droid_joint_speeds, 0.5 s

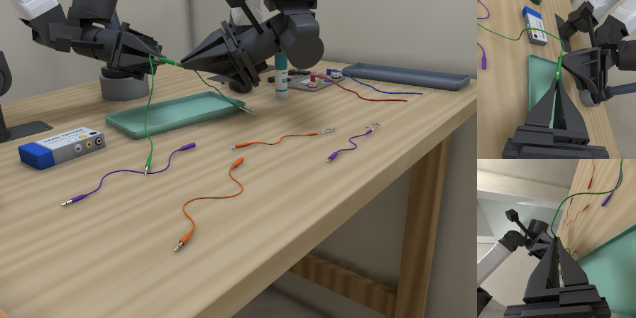R joints 85 -7 165 -46 153 -92, 250 -74 120, 92 35 -18, -2 -41 -91, 5. L joints 32 28 102 65 27 109, 273 -31 111, -57 -70 -43, -79 31 53, 5. Camera 889 -493 266, -68 62 -40, 69 73 -4

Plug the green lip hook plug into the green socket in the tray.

[0.00, 0.00, -0.01, 0.03, -0.02, 0.02, 1.00, 0.01, -0.01, 0.02, -0.04, -0.01, 0.05, 1.00]
